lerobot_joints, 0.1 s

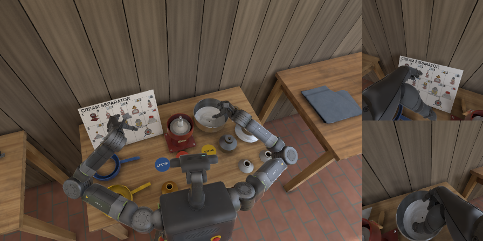R joints 85 64 -43 119 62 -79 93, 572 -255 955, 34 55 -77, 85 -53 0, 41, tips 15 8 125, 15 86 125, 6 43 74, -10 41 65, -22 39 59. L joints 108 53 -42 118 68 -106 103, 520 231 1081, 41 -49 -77, -77 -64 0, 96, tips 15 12 123, 21 -106 124, 4 -106 125, -13 -107 122, -28 -104 102. Torso joints 123. Base. Camera -122 126 2040, 52 -13 -84, -23 -97 1
{"right_j1.pos": 84.9, "right_j2.pos": 64.1, "right_j3.pos": -42.9, "right_j4.pos": 118.6, "right_j5.pos": 62.3, "right_j6.pos": -78.8, "right_j7.pos": 92.7, "right_grip.pos": 43, "right_thumb_x.pos": 15.2, "right_thumb_y.pos": 8.2, "right_thumb_z.pos": 124.7, "right_index_x.pos": 14.8, "right_index_y.pos": 85.5, "right_index_z.pos": 125.1, "right_middle_x.pos": 5.9, "right_middle_y.pos": 43.2, "right_middle_z.pos": 74.1, "right_ring_x.pos": -10.0, "right_ring_y.pos": 41.3, "right_ring_z.pos": 64.9, "right_little_x.pos": -21.7, "right_little_y.pos": 39.4, "right_little_z.pos": 59.1, "left_j1.pos": 108.2, "left_j2.pos": 53.4, "left_j3.pos": -41.7, "left_j4.pos": 118.1, "left_j5.pos": 68.1, "left_j6.pos": -106.5, "left_j7.pos": 103.4, "left_grip.pos": 100, "left_thumb_x.pos": 15.0, "left_thumb_y.pos": 12.0, "left_thumb_z.pos": 123.1, "left_index_x.pos": 21.1, "left_index_y.pos": -105.6, "left_index_z.pos": 124.2, "left_middle_x.pos": 4.0, "left_middle_y.pos": -106.2, "left_middle_z.pos": 125.3, "left_ring_x.pos": -12.6, "left_ring_y.pos": -106.9, "left_ring_z.pos": 121.5, "left_little_x.pos": -28.1, "left_little_y.pos": -104.4, "left_little_z.pos": 102.2, "t1.pos": 123.1, "forward.pos": 0.0, "left.pos": 0.0, "turn_left.pos": 0.0}

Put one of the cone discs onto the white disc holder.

{"right_j1.pos": 80.5, "right_j2.pos": 67.9, "right_j3.pos": -42.0, "right_j4.pos": 113.0, "right_j5.pos": 62.8, "right_j6.pos": -72.1, "right_j7.pos": 87.2, "right_grip.pos": 43, "right_thumb_x.pos": 15.2, "right_thumb_y.pos": 7.6, "right_thumb_z.pos": 124.7, "right_index_x.pos": 14.8, "right_index_y.pos": 85.6, "right_index_z.pos": 125.0, "right_middle_x.pos": 5.7, "right_middle_y.pos": 43.4, "right_middle_z.pos": 73.7, "right_ring_x.pos": -10.0, "right_ring_y.pos": 40.4, "right_ring_z.pos": 65.2, "right_little_x.pos": -21.3, "right_little_y.pos": 39.4, "right_little_z.pos": 58.6, "left_j1.pos": 108.2, "left_j2.pos": 53.4, "left_j3.pos": -41.7, "left_j4.pos": 118.1, "left_j5.pos": 68.1, "left_j6.pos": -106.5, "left_j7.pos": 103.4, "left_grip.pos": 100, "left_thumb_x.pos": 15.0, "left_thumb_y.pos": 11.9, "left_thumb_z.pos": 123.1, "left_index_x.pos": 21.1, "left_index_y.pos": -105.6, "left_index_z.pos": 124.2, "left_middle_x.pos": 4.0, "left_middle_y.pos": -106.2, "left_middle_z.pos": 125.3, "left_ring_x.pos": -12.6, "left_ring_y.pos": -106.9, "left_ring_z.pos": 121.5, "left_little_x.pos": -28.1, "left_little_y.pos": -104.4, "left_little_z.pos": 102.2, "t1.pos": 123.1, "forward.pos": -0.1, "left.pos": 0.2, "turn_left.pos": 0.0}
